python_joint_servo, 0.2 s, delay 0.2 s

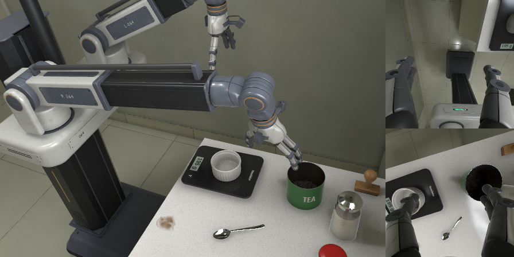R joints -3 97 275 15 -92 16, 758 -77 143, 7 26 -96, 98 -22 2, 120, tips 0 -69 146, 12 68 147, -12 68 147. L joints 4 114 73 0 -113 86, 503 203 244, 1 0 -100, 0 -100 0, 126, tips 0 75 145, 12 -74 147, -12 -74 147. Torso joints 692. Camera 945 -734 827, -41 64 -65, 89 44 -13
right.servo_j([-0.044, 1.698, 0.275, 0.257, -1.609, 0.282])
right.gripper.move(0.120)
right.move_thumb(0.000, -0.069, 0.146)
right.move_index(0.012, 0.068, 0.147)
right.move_middle(-0.012, 0.068, 0.147)
left.servo_j([0.072, 1.983, 0.073, -0.001, -1.977, 1.498])
left.gripper.move(0.126)
left.move_thumb(0.000, 0.075, 0.145)
left.move_index(0.012, -0.074, 0.147)
left.move_middle(-0.012, -0.074, 0.147)
torso.move(0.692)

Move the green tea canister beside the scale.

right.servo_j([-0.037, 1.691, 0.273, 0.274, -1.453, 0.806])
